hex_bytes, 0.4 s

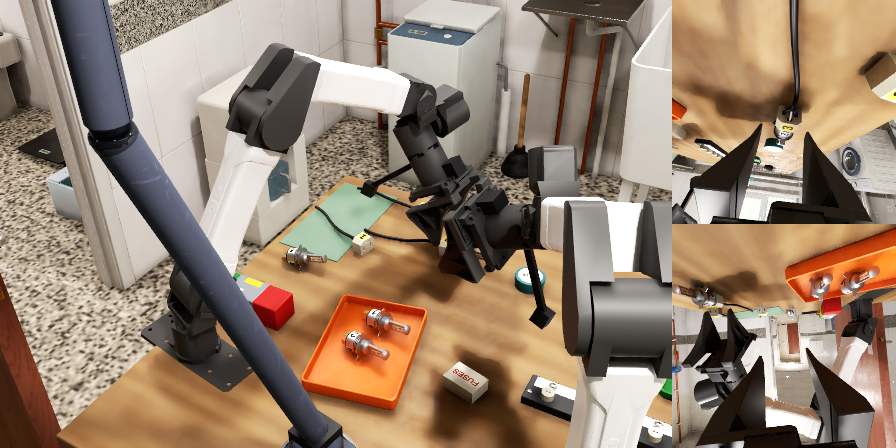R 138 644 836, -68 43 59, -61 11 -78, 54. L 143 733 1024, 44 84 -32, 58 0 81, 54. Camera 779, -3 57 82, 100 5 0

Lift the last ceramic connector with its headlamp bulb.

80080080080080080046686880F9468147FF802466
